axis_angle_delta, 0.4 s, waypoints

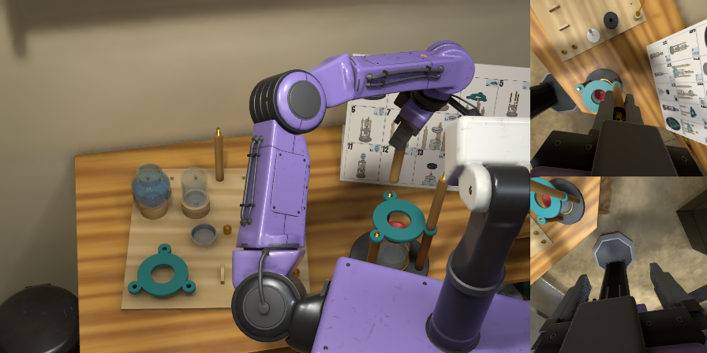R 342 -109 409, 0 0 -100, 0 -100 0, 94. L 568 126 325, 8 25 -96, 95 -30 0, 19. Base. Camera -529 100 1377, 65 17 -74, 28 -96 2

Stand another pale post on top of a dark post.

right position: 0.0 0.0 0.0
left position: 0.0 0.0 -1.0; rotation: -0.98 -0.10 -0.15 0.1; gripper: 0.9
base: 0.0 0.0 0.0
